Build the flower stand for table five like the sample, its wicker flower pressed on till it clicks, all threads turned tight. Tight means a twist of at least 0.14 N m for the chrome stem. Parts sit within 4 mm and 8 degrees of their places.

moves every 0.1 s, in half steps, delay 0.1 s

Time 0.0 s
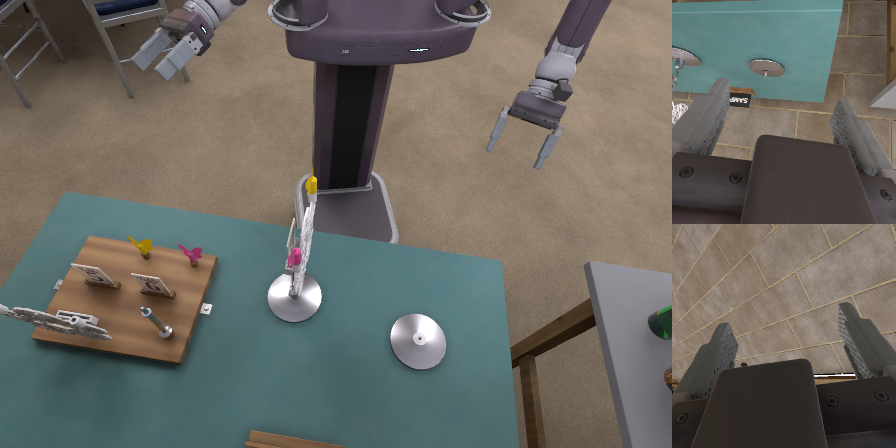C556 R420618409443531424569469435094e459532455 L607651397473575440591500459094e613540443

hold
B504500499
B514499495
B529499490
R501502490 B543498486
L501504487 B553497482
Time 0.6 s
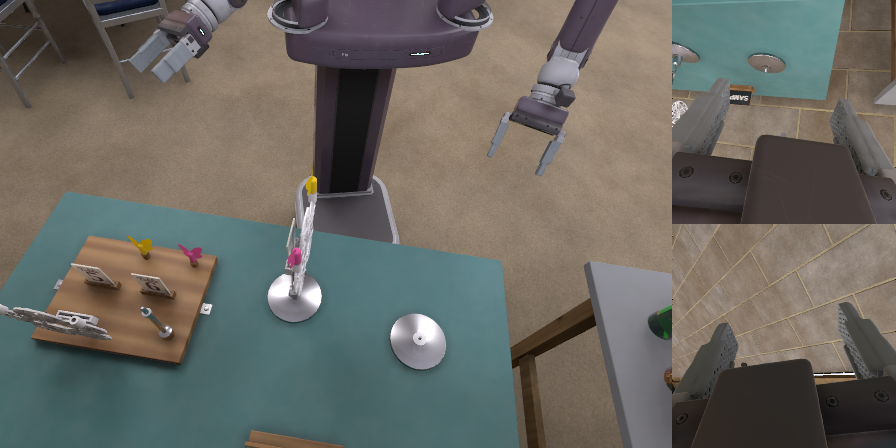C556 R420617403441531425568468434094e460532446 L606651386471575440590500457094e613540430

B560497480
B562497479
B561497480
B555497481
B547498484
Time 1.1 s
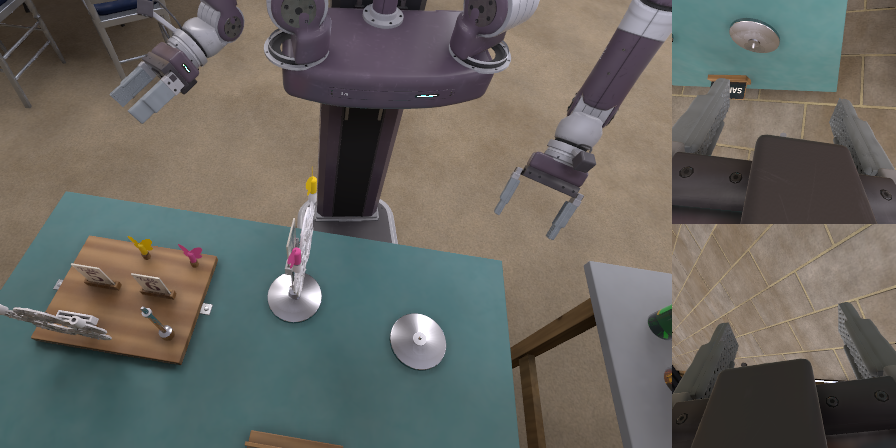C556 R417618380436531430563469429094e460532426 L602651351467575442587500451094e612540400

B535498488
B521499493
hold
hold
hold
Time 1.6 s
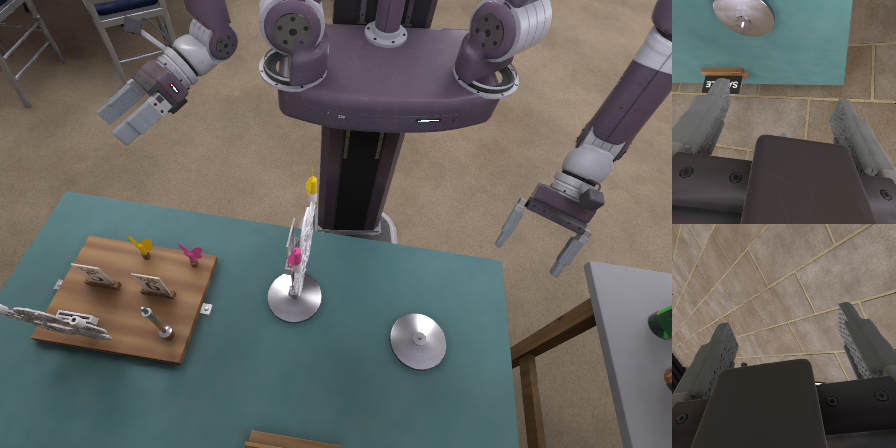C556 R415618372434531432561469427094e459532413 L599651337466575443586500448094e611540382

hold
hold
hold
hold
hold
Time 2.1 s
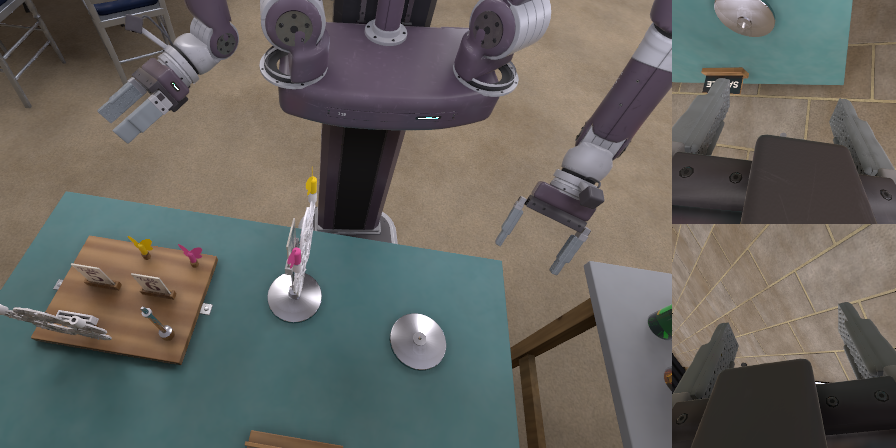C556 R415618371434531432561469427094e459532413 L599651337466575443586500448094e611540382

hold
hold
R505508480511492497500e502490486 L487512493495518490500
R510518457524484492500e503478470 L475526485488536481500
R515528429538476489500e513468454 L467536480484550474500e495520485
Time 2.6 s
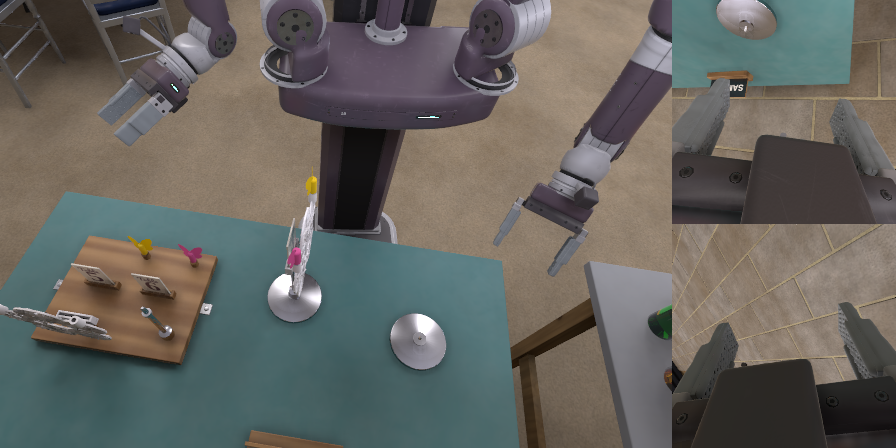C556 R416620368439538431564473428094e460529410 L596654336464575445578493438094e610543379

R521536410546470486484 L464540480482554472496e484542474
R525540397552472483500 L460544479478558471500e484546471
R527540396553476481460 L460544479475560471480e484544471
R528540394552482477500 L461544480475560471500e481544471
R528540394549488472483 L463542479475558471467
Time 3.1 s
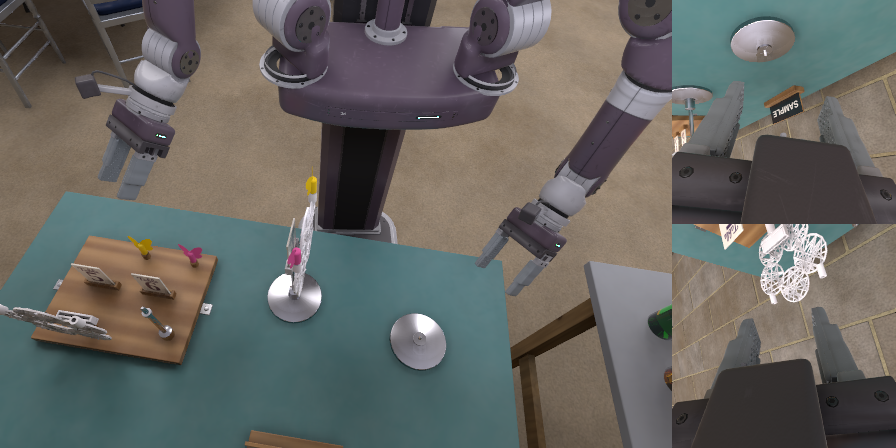C556 R422630342461574445577493436049e465525394 L586665330456576452531463413070e606554372

R527544396547496470500 L463544479474558473500
R524548399546504472500 L463544479471558473470
R525552403544510470500 L463546481471558473500
R527554410542512470500 L464546480471558473490
R522554433533512471500 L467546480469556474500
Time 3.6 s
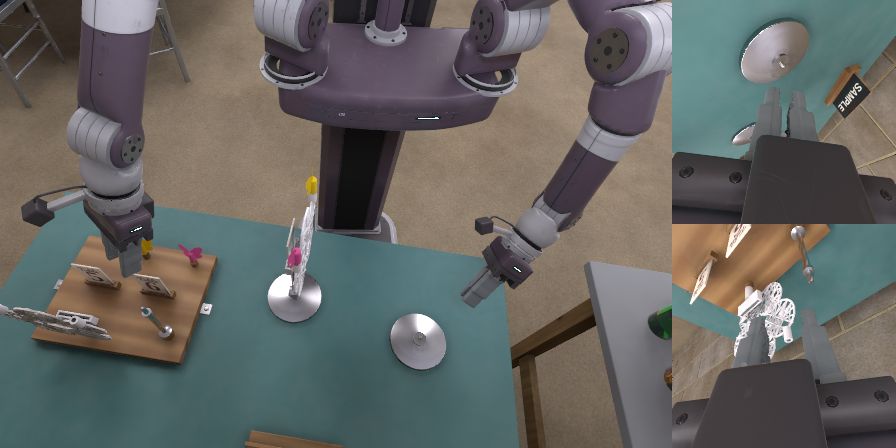C556 R428644315484597483573500432032e461538368 L577678324451576458473441424000e600567366

R516550457525512474500 L470544483469554474500
R509542481519512480500 L476540488474546478500
R507532496514510485500 L480530492480536484500
R504518501505506491500 L490518496487520490500
R500506503501502496500
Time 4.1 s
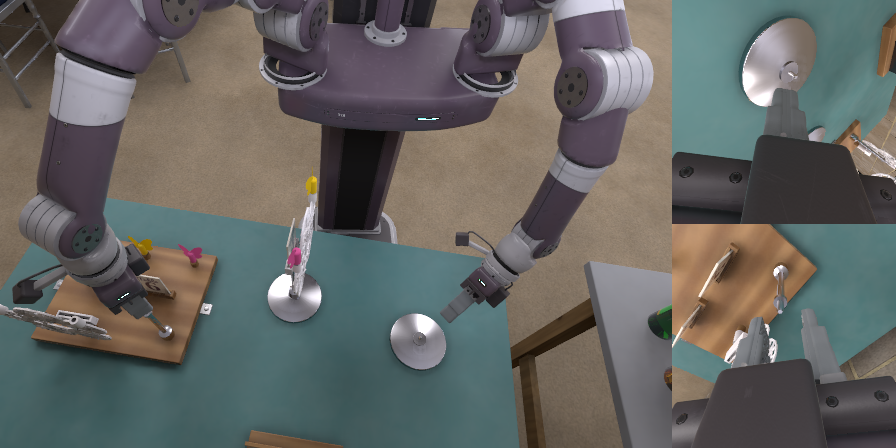C556 R431654309500600500567500425032e457552356 L570688320449577461439436453000e596577364

hold
hold
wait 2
R501496501
L503496503
R502496504
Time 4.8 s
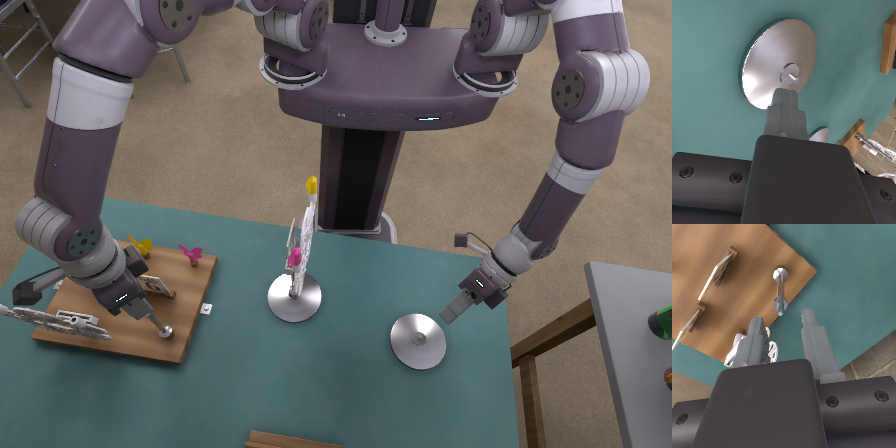C556 R431654309500600500566500425032e456552356 L571687320449577461439436453000e596577364

L500498503
hold
hold
R500514503 L496512499
R497530503499500501500 L489528495
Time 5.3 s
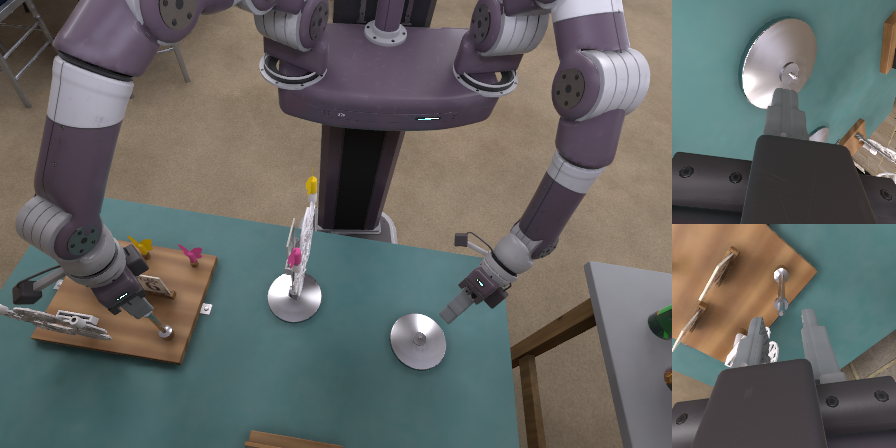C556 R431655309500600500566500425032e456553356 L570688320449577461439436453000e595578363

R496540504 L484540493
R496544504 L483544492
R497546503499500501500 L487538493
R500546503 L493528496
R501542501 L496520499
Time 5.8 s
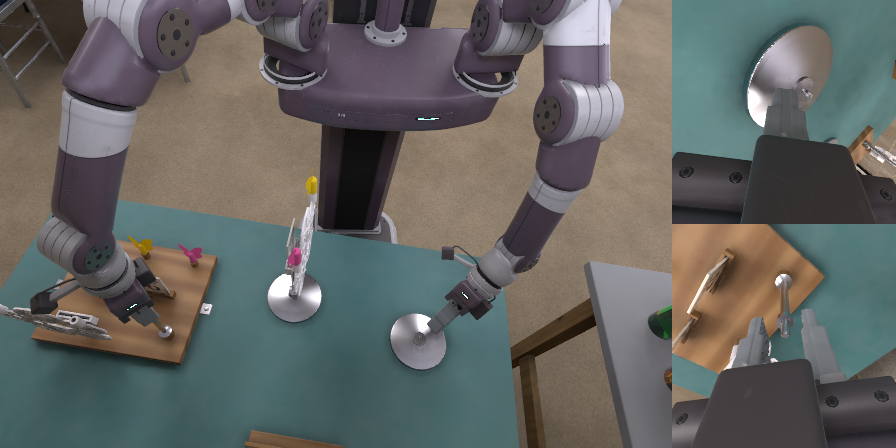C556 R430667309499600500566500425032e454561354 L566699318449577461439436453000e593588361

R502540504 L497518500
R500528503 L499514501
R500518500 L499516501
R501510499
hold
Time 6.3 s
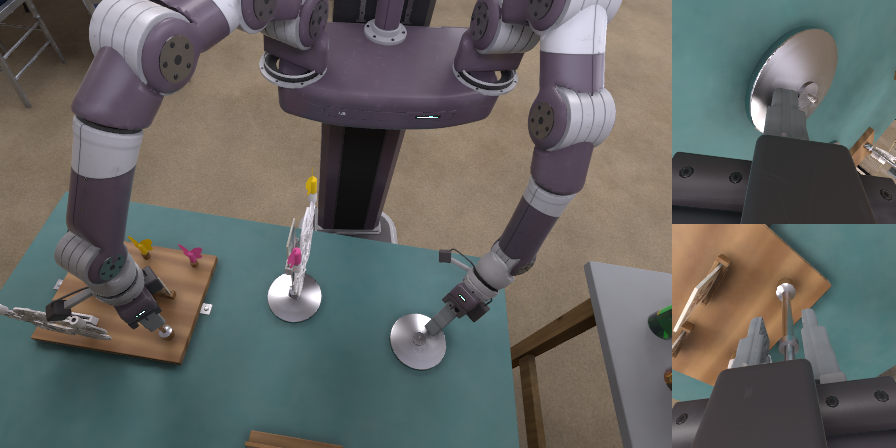C556 R430674310500600499566500425032e453566352 L566700317449576460440435454000e593590361

hold
R501498499500500500468
hold
hold
hold
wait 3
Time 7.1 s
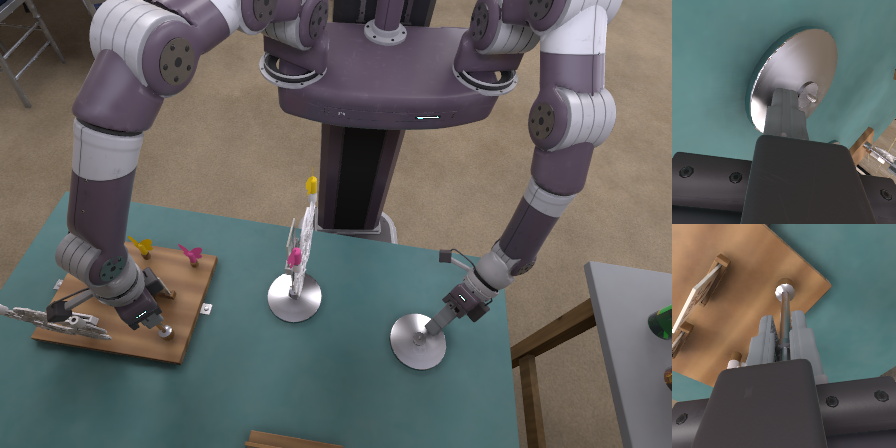C556 R430674310499600499566500425015e453567352 L566700317448576460440435454000e593590361

R503498497
R504498496
hold
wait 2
R501484499
R501470499
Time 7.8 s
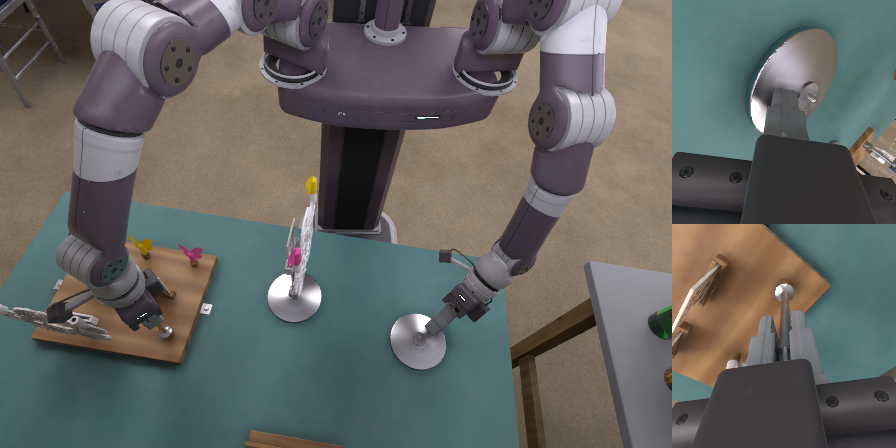C556 R430674310499600500567500425015e453567352 L566700317448576460440435454000e593590361

R503458497500498500500
R507456498500496500500
R513462495500494500500
R524470492501492501500
R553470479501484501500
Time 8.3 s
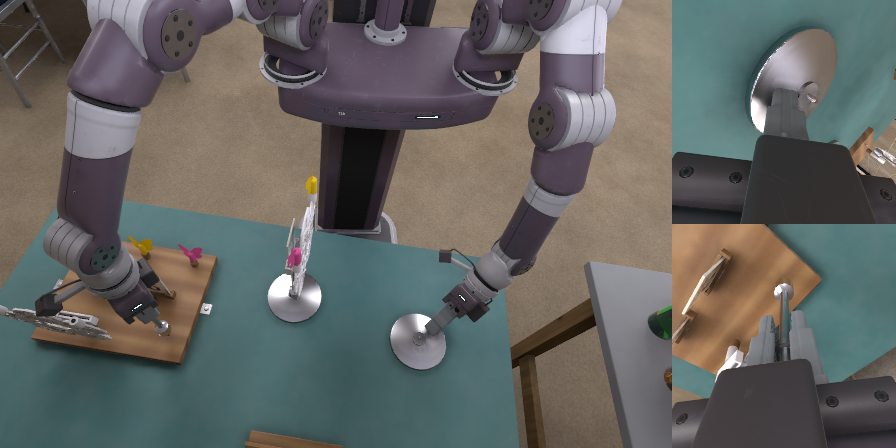C556 R432664309499600499570500428015e456559353 L566700317448576460440435454000e593590361

R584464466500476500500
R606464457501472499500
R616468453501470499500
R622472450500468500500
R622474450500468500500
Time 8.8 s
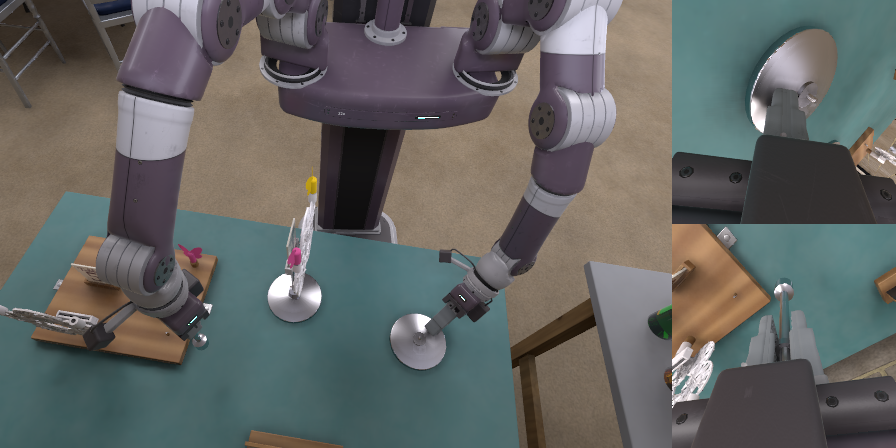C556 R459656298499600500585501448015e472554350 L566700317448576460440435454000e593590361

R623478454501468499500
R625482458500468497500
R629486465499468499500
R631492475500468500500
R631502489500468500500
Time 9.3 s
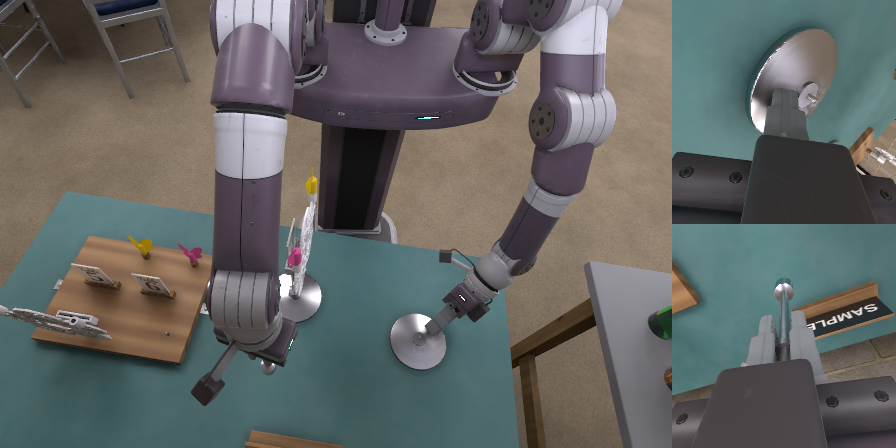C556 R491652288499600500597501474015e491556346 L566700317448576461440435454000e593590361

R630510502500468497500
R628518519500468497500
R627522531500468500500
R623526544500468500500
R619526552501468499500
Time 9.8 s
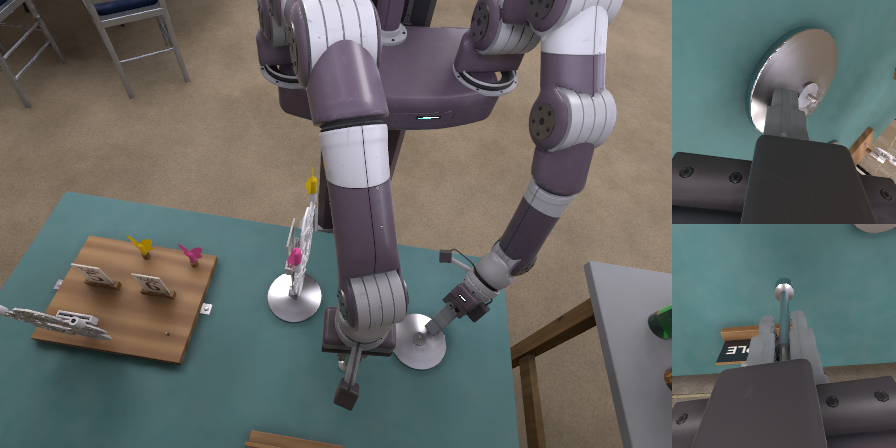C556 R525656294498600499600502503015e509559348 L566700317448576461440435454000e593590361

R615524556501468499500
R612526559501468499500
R605528558501468499500
R595530554501472499500
R569528538500480497500
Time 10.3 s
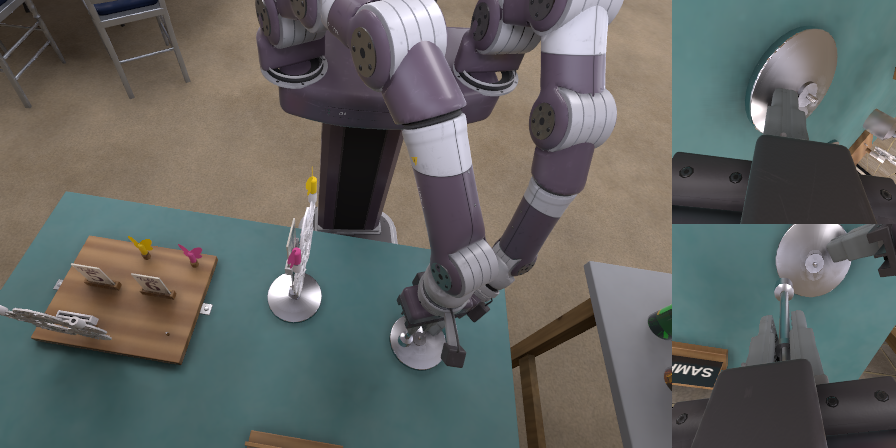C556 R550663307499600500596501528015e523561353 L566700317448576460440435454000e593590361

R542526523499486499500
R519524512500492500500
R507518504500494500500
hold
R499502499
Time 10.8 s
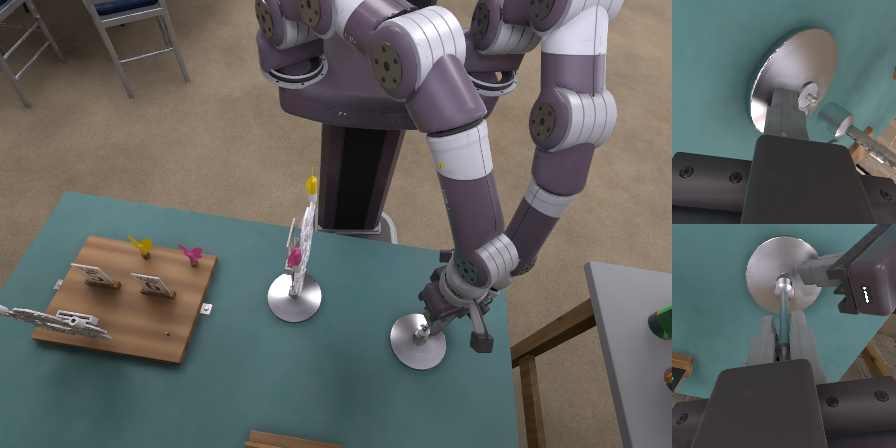C556 R559669312499600499593501538015e530566356 L566700317448576461440435454000e593590361

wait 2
R500500500
hold
R499500501
R497500500
hold
R499500499
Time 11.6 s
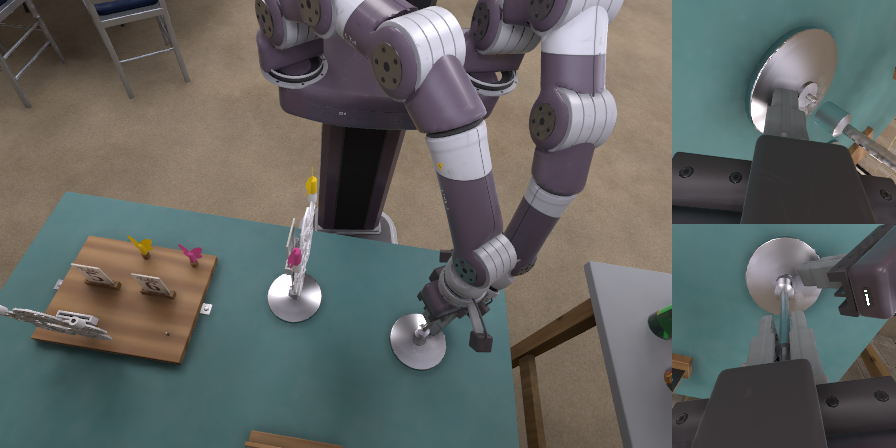C556 R558669312499600499593501538015e530566356 L566700317448576460440435454000e593590361

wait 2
R501504496501500499500
R504510493
R504512493
R501510496
R500510497499500499500
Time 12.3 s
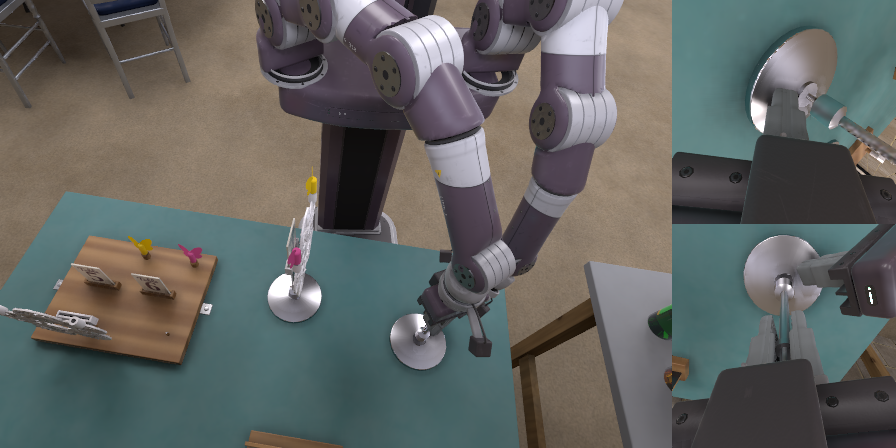C556 R559671311500600500593500538015e530569355 L566700317448576461440435454000e593590361

R500510500
R499512501
R500510500
hold
hold
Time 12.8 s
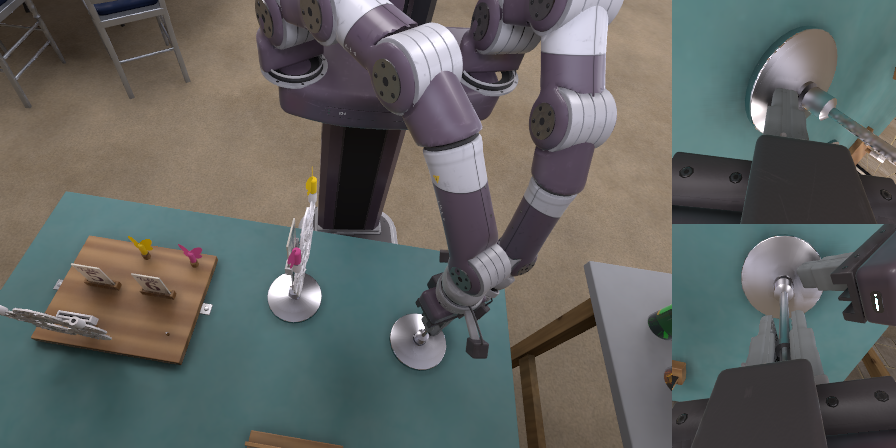C556 R559673311500600499593500538015e530570354 L566700317448576460440435454000e593590361

R500504497500548500500
R499504499501594501500
R499504499501614501500
R499504499501618501500
R499504499501618501500
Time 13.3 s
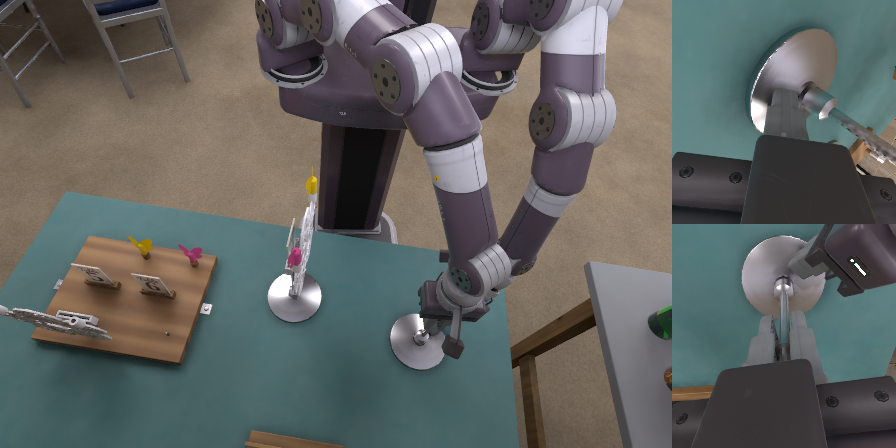C556 R559673311500600499597500476015e530570354 L566700317448576460440435454000e593591361

R499504499501618501500
R499504499503618503500
R499504499503618503500
R499504499501618501500
R500504500501618501500
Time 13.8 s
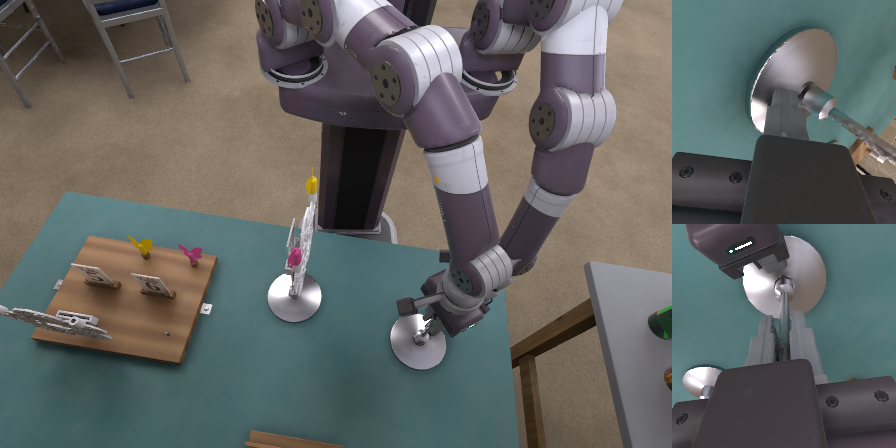C556 R559674311500600500536500407015e530571354 L566700317448576460440435454000e593591361

R500504500501616501500
R500504500501618501500
R500504500501618501500
R500504500503618500500
R500504500503618500500
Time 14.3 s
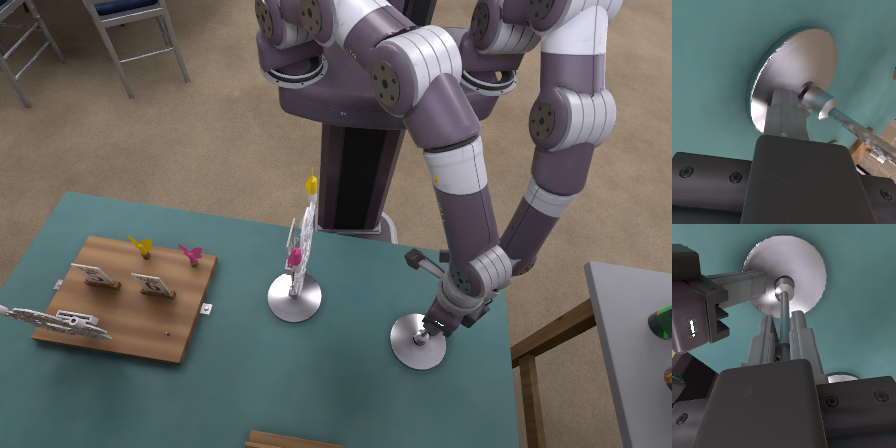C556 R559674311500600500429500429015e530571354 L566700317448576460440435454000e593590361

R500504500503618500500
R500504500501618501500
R500504500501618501500
R500504500501616501500
R500504500501618501500
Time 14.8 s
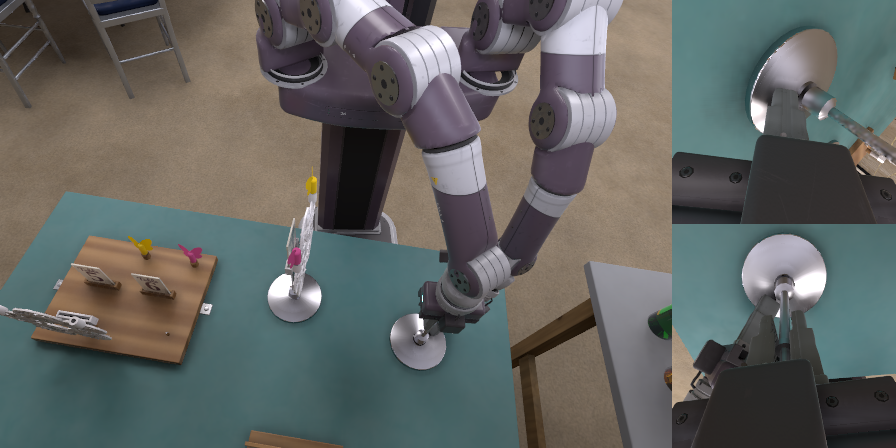C556 R559674311501600500404501527015e530571354 L566700317448576460440435454000e593590361

R500504500501618501500
R501504499501618501500
R501504499501618501500
R501504499501618501500
R501504499501616501500
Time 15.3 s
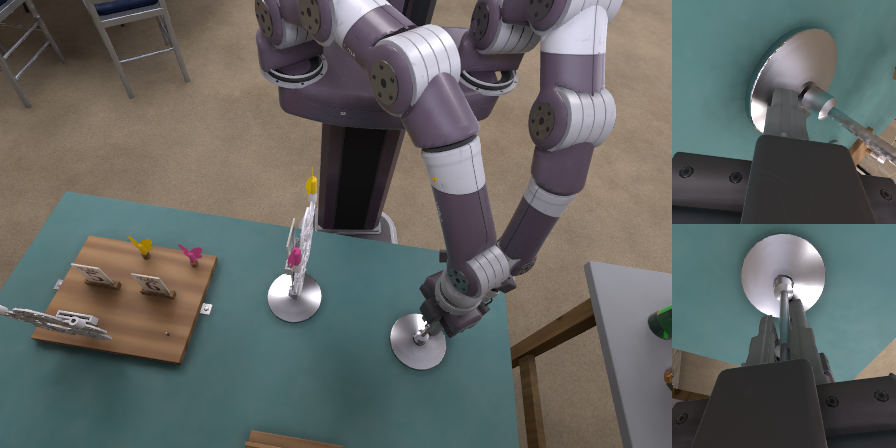C556 R559674311501600500476501597015e530570354 L566700317448576460440435454000e593590361

R501504499501618501500
R501504499501618501500
R500504497501602501510
R500504497501522501500
R500502500501434501500
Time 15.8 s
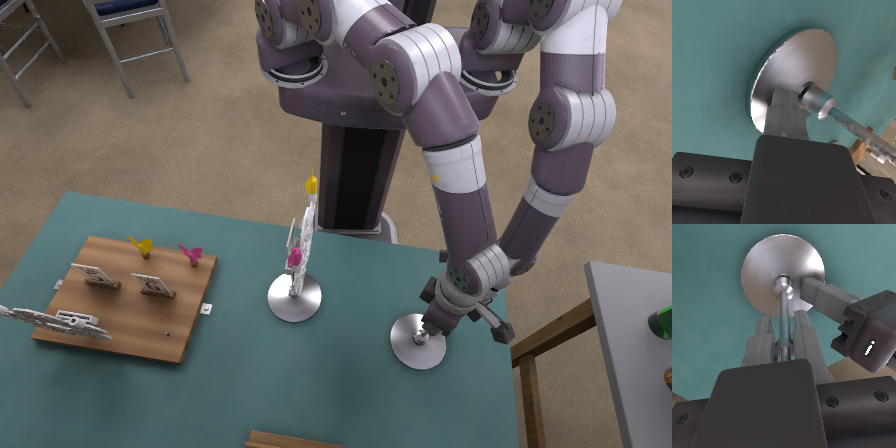C556 R559674311501600499564500577025e530571354 L566700317448576460440435454000e593590361

R500500500501388499500
R500500500500380497500
R499500499500378497500
R499500499500378500500
R500500500500378500500
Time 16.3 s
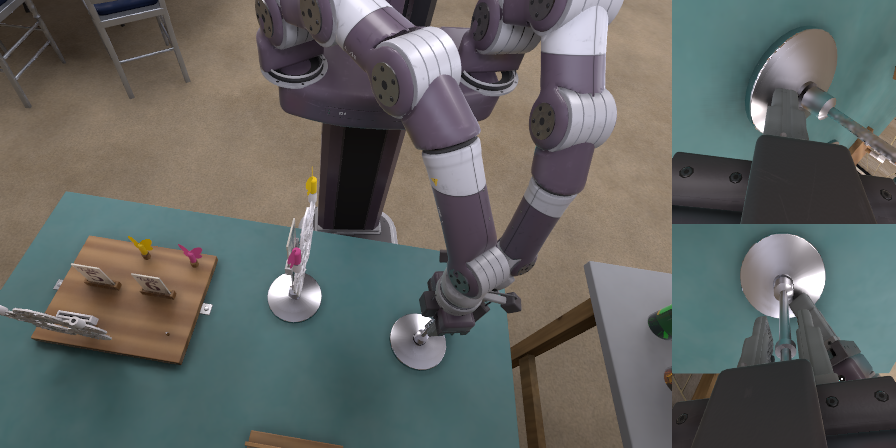C556 R559674311501600500481500598025e530571354 L566700317448576460440435454000e593590361

R500500500499378499500
R500500500500378497500
R499500499500380500500
R499500499500380500500
R500500500500378500500
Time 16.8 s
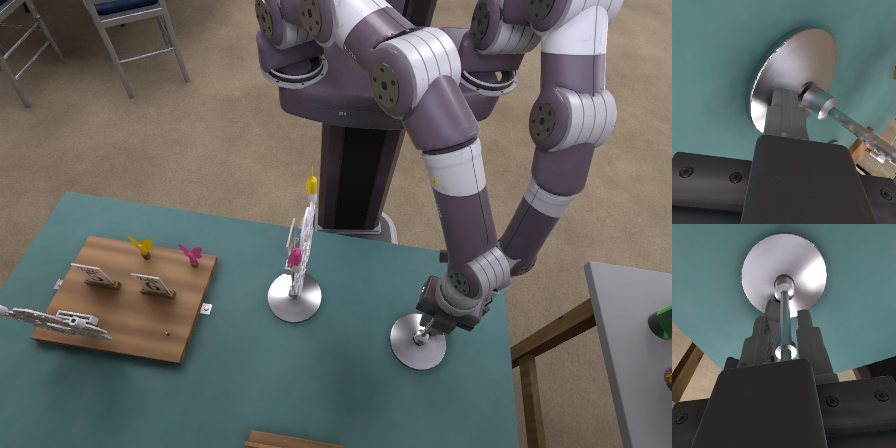C556 R559674311501600500404500528025e530571354 L566700317448576460440435454000e593590361

R499500501500378500500
R500500500500378497500
R499500499500378497500
R499500499499378499500
R499500499500378500500
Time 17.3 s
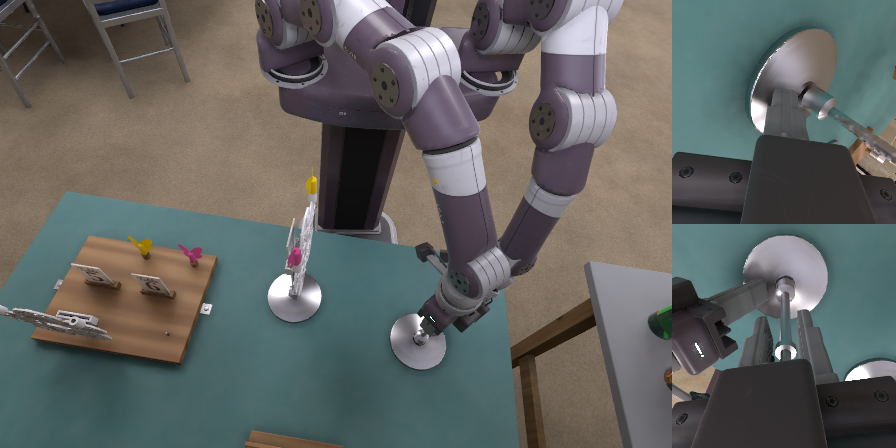C556 R559674311501600500440501420025e530571354 L566700317448576460440435454000e593590361

R500500500500380500500
R500500500499378499500
R500500500499386499500
R499500499500428500500
R499500499500472500500
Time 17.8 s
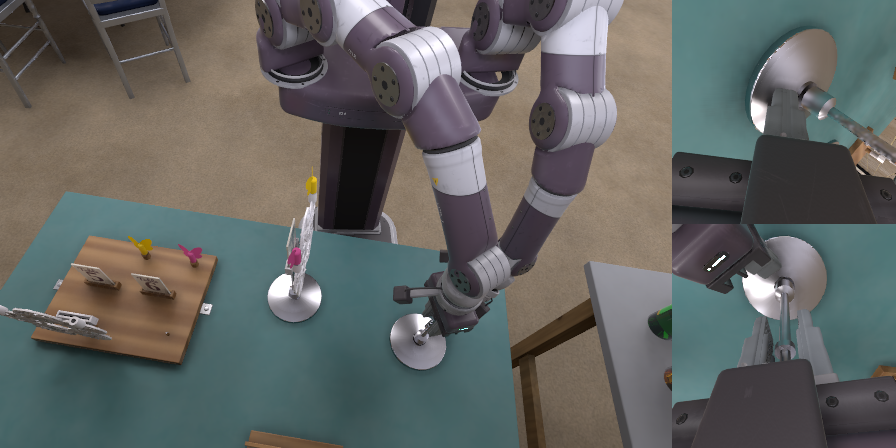C556 R559674311500600500532500405025e530571354 L566700317448576460440435454000e593590361

hold
hold
R500500500500546500475
R500500500501590501500
R500500500501608501500
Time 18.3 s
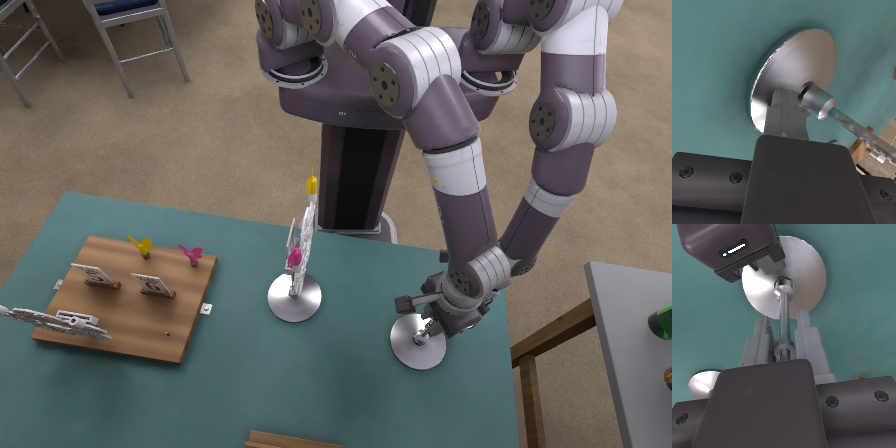C556 R559674311500600500533500406015e530571354 L566700317448576460440435454000e593590361

R500500500501610501500
R500500500501612501500
R499500499501612501500
R499500499501610501500
R500500500500610500500
